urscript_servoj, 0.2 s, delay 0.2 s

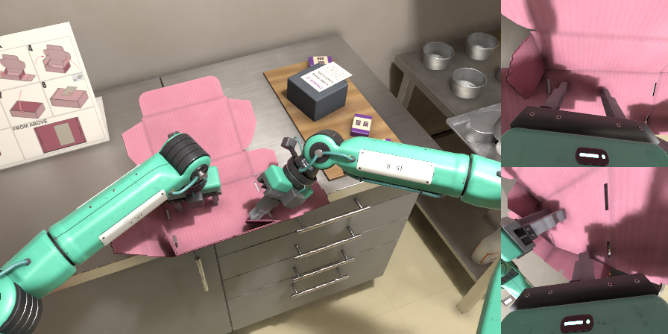R joints 108 50 -107 101 -44 54 -145, 588 -130 31, -1 70 -71, 2 -71 -70, 0. L joints 99 13 -89 79 -93 88 -121, 671 -20 16, 22 -3 -98, -12 -99 0, 68. Torso joints 436. Base. Camera 105 15 786, 62 -18 -76, -32 -95 -4
servoj([1.8903, 0.8646, -1.8651, 1.7603, -0.7635, 0.9475, -2.5367]) # right
rq_move(255) # right
servoj([1.7318, 0.2193, -1.5600, 1.3746, -1.6148, 1.5317, -2.1060]) # left
rq_move(98) # left
set_torso([0.436])
set_base([0.000, 0.000, 0.0000])

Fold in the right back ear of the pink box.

servoj([1.8453, 0.7641, -1.8308, 1.4850, -0.7183, 1.0792, -2.6546]) # right
servoj([1.7109, 0.2197, -1.5698, 1.3761, -1.6206, 1.5145, -2.1020]) # left
rq_move(97) # left
set_base([0.000, 0.000, -0.0002])
